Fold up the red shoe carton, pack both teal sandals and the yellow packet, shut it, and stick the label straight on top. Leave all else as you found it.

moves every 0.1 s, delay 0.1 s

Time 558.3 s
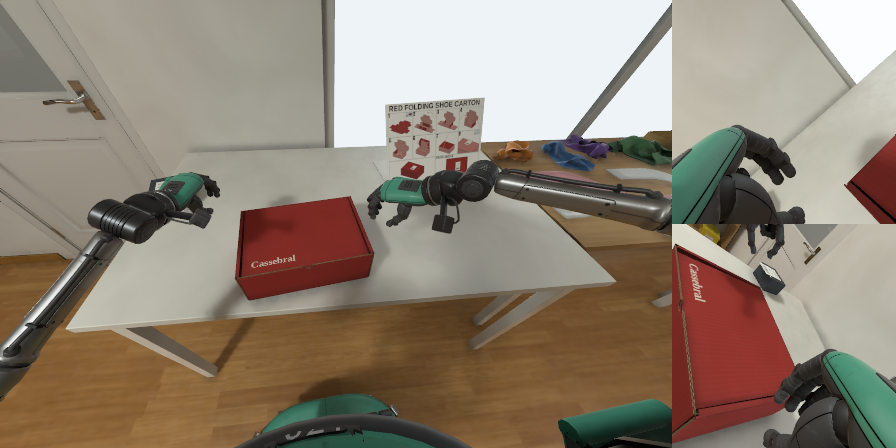C547 R535601348489598518412482544026t515526625i521567625m504567626r487568621l473570610e619542273 L423598358497586552498552414028t515474625i524432626m506430625r490460566l479461560e401591235 E491543

R533496524491484490500 L483497526513485501500t500501500i500499500
R534496524491484490500 L483496526513485501500
R534496525491485490500 L483497525512484500500
R528497521493488492500e480496525 L486497521510486500500
R516498511496493495500 L492499512506492500500
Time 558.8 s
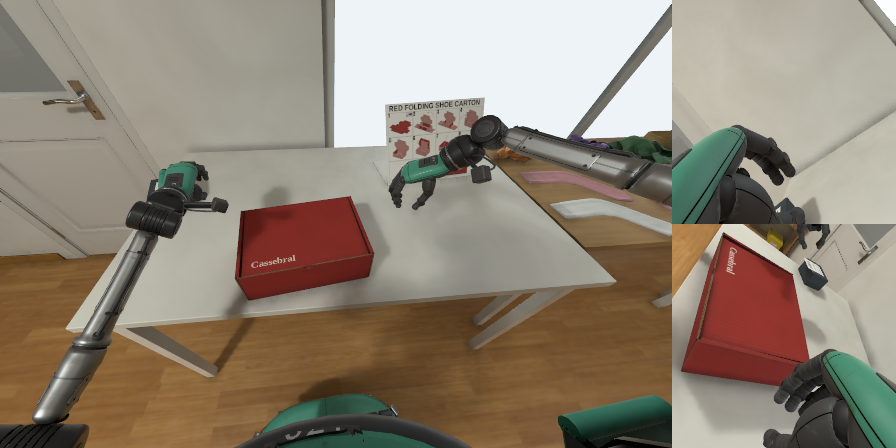C547 R553599360502600501402502520026t515526625i521567625m504567626r487568621l473570610e611542285 L413595372481573565519568429029t515475624i524431626m506431625r490460566l479461560e419600242 E491543

L497499504
hold
hold
R500500500
hold
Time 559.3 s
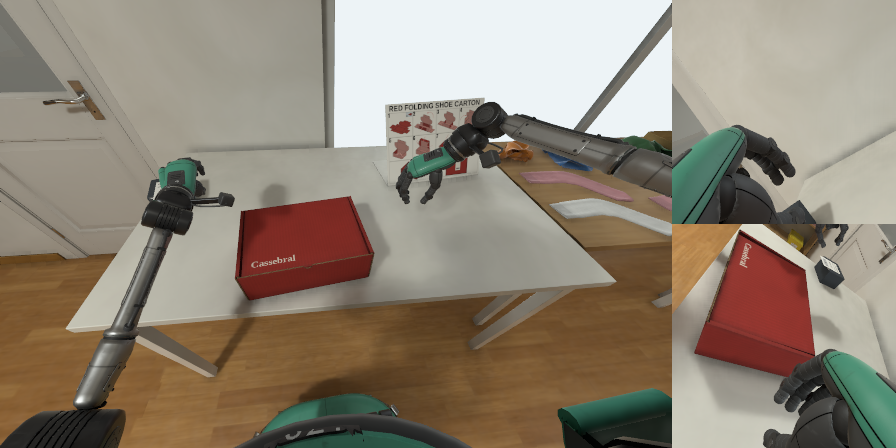C547 R555599361505600499401505516026t515526625i521567625m504567626r487568621l473570610e610541286 L412595374478571567522570433029t515475624i524431626m506431625r490460566l479461560e421601243 E491543

R500500501
R500500501
hold
hold
hold
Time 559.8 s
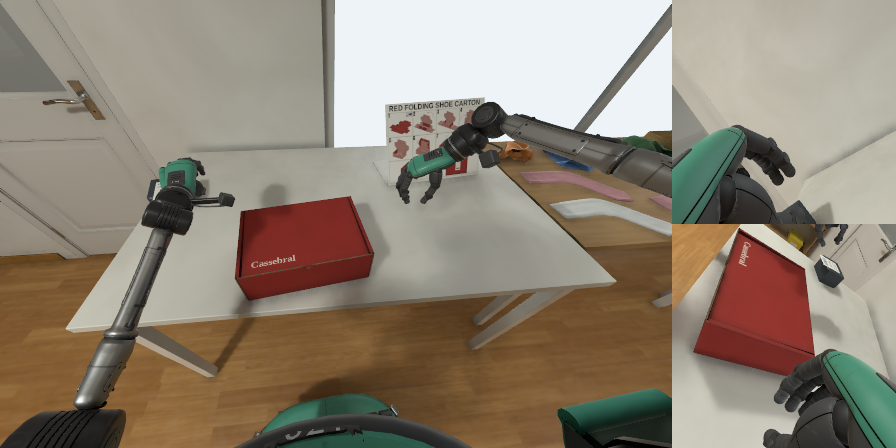C547 R555599362505600499402505517026t515526625i521567625m504567626r487568621l473570610e610541286 L412595374478571567522570433029t515475624i524431626m506431625r490460566l479461560e421601243 E491543

B503506502
B507520507
B513535512
R493499501 B517546515
B519551517
B518549517
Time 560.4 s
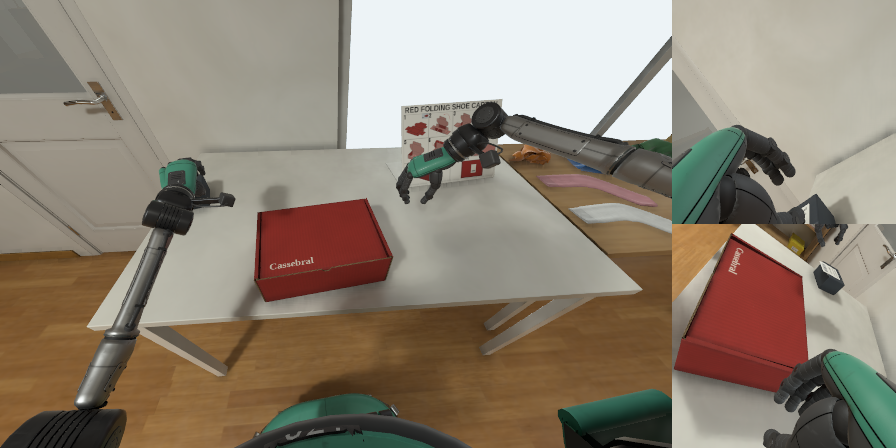C547 R555599362505600499402505517026t515526625i521567625m504567626r487568621l473570610e606541287 L412595374478571567522570433029t515475624i524431626m506431625r490460566l479461560e418601243 E491543

B515540514
L505496498501500501500 B510525508
hold
L506497499
hold
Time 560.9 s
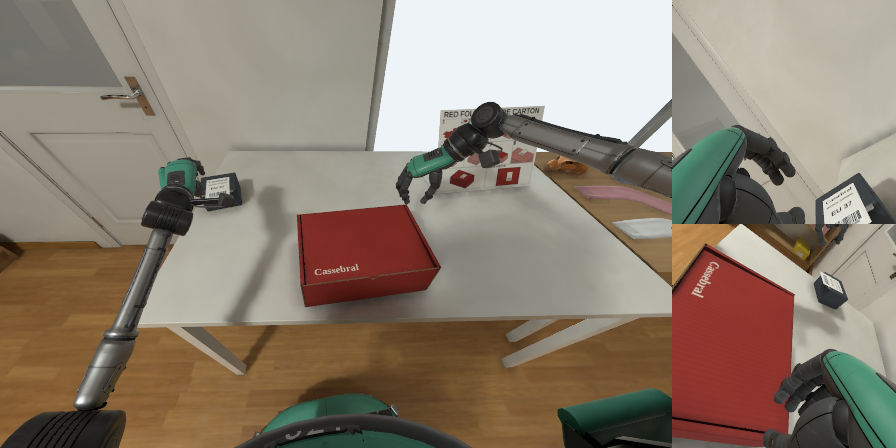C547 R556599362506600499402506516026t515526625i521567625m504567626r487568621l473570610e611541286 L412595374478571567522571433029t515475624i524431626m506431625r490460566l479461560e423601243 E491543

hold
hold
hold
hold
hold
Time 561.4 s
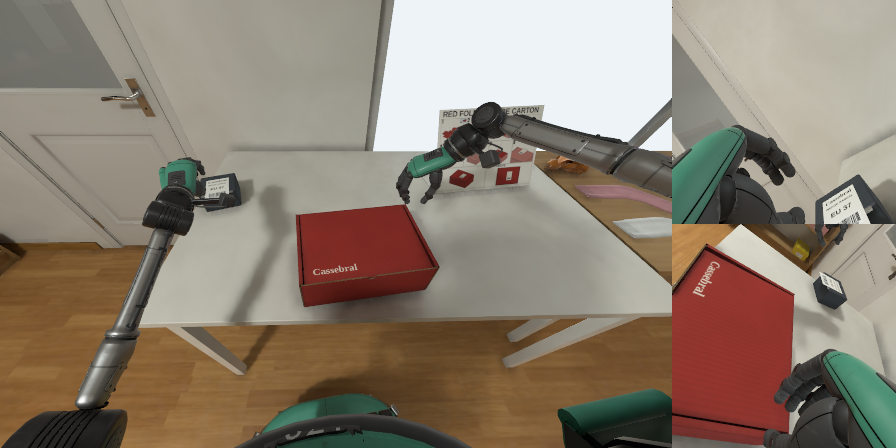C547 R555599362505600499402505517026t515526625i521567625m504567626r487568621l473570610e610541286 L412595374478571567522571433029t515475624i524431626m506431625r490460566l479461560e422601243 E491543

hold
hold
L497518504
L495535509
L495546512
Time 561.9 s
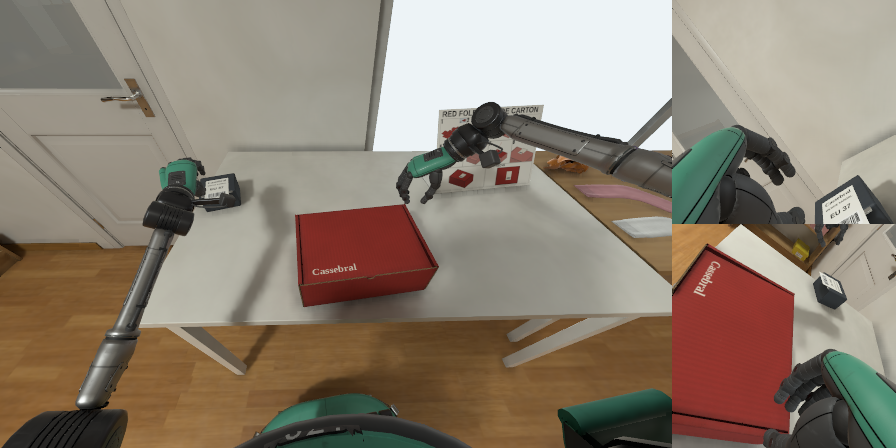C547 R555599362505600499402505517026t515526625i521567625m504567626r487568621l473570610e610541286 L412600375478571567522571433029t515475624i524431626m506431625r490460566l479461560e424601244 E491543

L494544512500499500500
L494545511e515501510
L495542510e515499511
L497527506
hold
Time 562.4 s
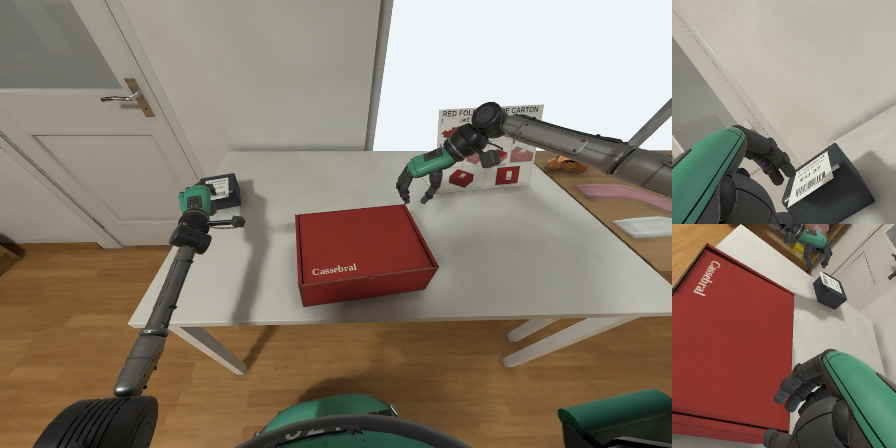C547 R555599362505600499402505517026t515526625i521567625m504567626r487568621l473570610e610541286 L409622381477571567523571433029t515475624i524431626m506431625r490460566l479461560e432602248 E491543

hold
L500499499
hold
hold
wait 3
L497502505
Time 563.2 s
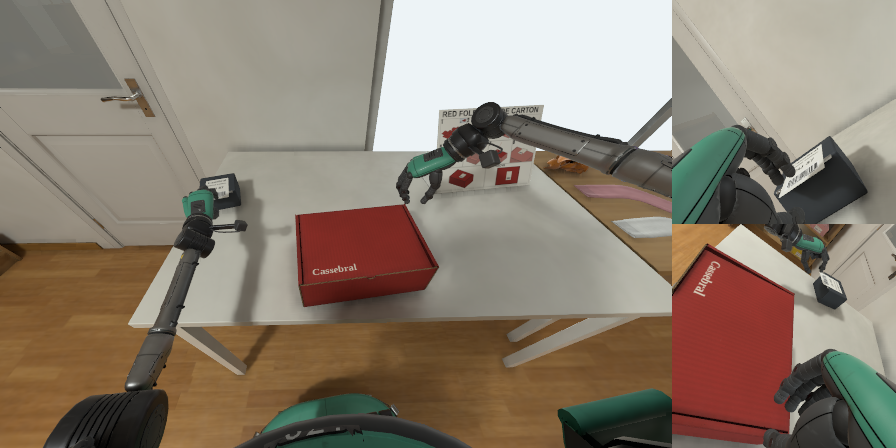C547 R555599362505600499402505517026t515526625i521567625m504567626r487568621l473570610e610541286 L409622381477571567523571433029t515475624i524431626m506431625r490460566l479461560e432602248 E491543

L494504512
L492505516
L493505516
L493504514
L495502513
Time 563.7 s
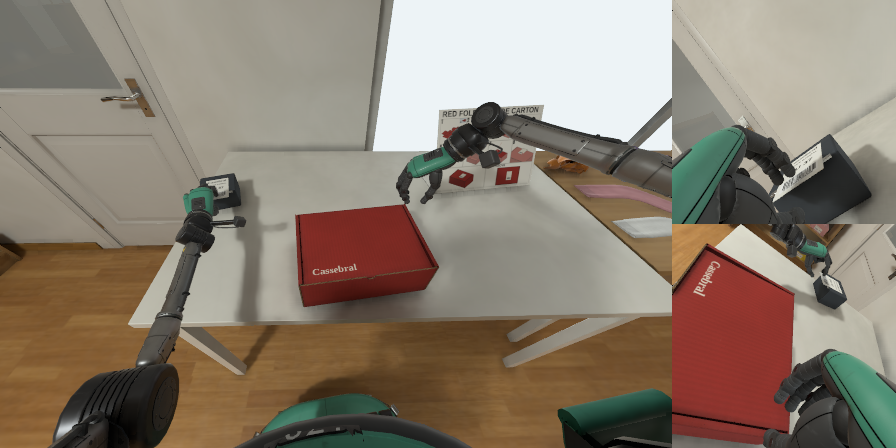C547 R555599362505600499402505517026t515526625i521567625m504567626r487568621l473570610e610541286 L405625388477571567523571433029t515475624i524431626m506431625r490460566l479461560e435598257 E491543

L495500513
L496499513
L494498513
L497499512
L499500508
